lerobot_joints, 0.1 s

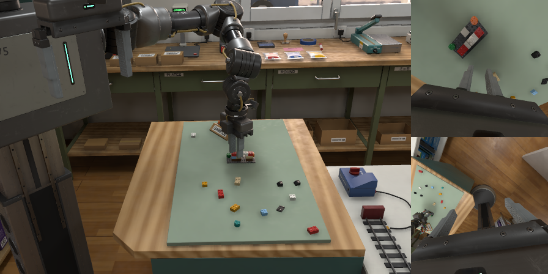R joints 153 0 -127 95 -46 60 -172, 455 -40 1362, 0 0 -100, 0 -100 0, 110. L joints 71 86 -97 126 -69 -16 23, 289 496 941, 0 0 -100, 97 -23 0, 28. Torso joints 849. Base. Camera 970 -316 1545, -63 63 -46, 72 70 -3
{"right_j1.pos": 153.1, "right_j2.pos": 0.2, "right_j3.pos": -127.1, "right_j4.pos": 95.1, "right_j5.pos": -46.1, "right_j6.pos": 59.8, "right_j7.pos": -172.2, "right_grip.pos": 100, "left_j1.pos": 71.2, "left_j2.pos": 86.1, "left_j3.pos": -97.2, "left_j4.pos": 125.5, "left_j5.pos": -69.0, "left_j6.pos": -15.8, "left_j7.pos": 23.0, "left_grip.pos": 25, "t1.pos": 849.5, "forward.pos": 0.0, "left.pos": 0.0, "turn_left.pos": 0.0}

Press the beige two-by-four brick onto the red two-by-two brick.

{"right_j1.pos": 153.2, "right_j2.pos": 0.2, "right_j3.pos": -127.1, "right_j4.pos": 95.1, "right_j5.pos": -46.1, "right_j6.pos": 59.9, "right_j7.pos": -172.3, "right_grip.pos": 100, "left_j1.pos": 77.6, "left_j2.pos": 79.2, "left_j3.pos": -104.7, "left_j4.pos": 124.4, "left_j5.pos": -68.5, "left_j6.pos": -16.7, "left_j7.pos": 52.8, "left_grip.pos": 25, "t1.pos": 848.0, "forward.pos": 0.0, "left.pos": 0.0, "turn_left.pos": 0.0}
